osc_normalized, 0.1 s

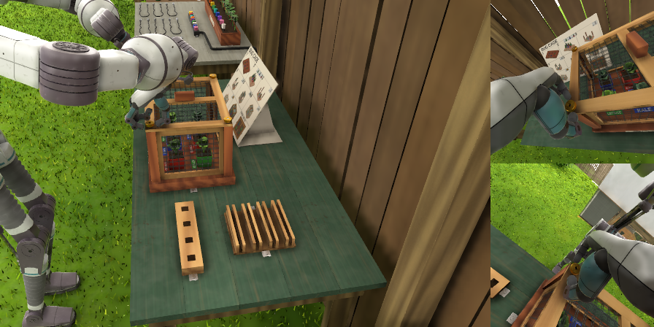R 536 -176 243, 0 1 -100, -99 -16 0, 21, tips 24 30 132, 25 87 135, 9 55 93. L 537 177 246, 0 -1 -100, -94 -34 0, 21, tips 24 -29 133, 25 -87 135, 9 -54 93. Base. Camera 576 -1374 939, 18 80 -58, 98 -20 3

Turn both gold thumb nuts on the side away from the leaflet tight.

[0.000, -0.002, 0.004, -0.004, -0.004, -0.005, 0.64, 0.000, 0.000, 0.000, 0.000, 0.000, 0.000, 0.000, 0.000, 0.000, 0.000, 0.000, 0.000, 0.000, 0.000, 0.000, 0.63, -0.001, -0.008, -0.002, 0.003, 0.010, -0.002, 0.000, 0.000, 0.000, 0.000, 0.000, 0.000]
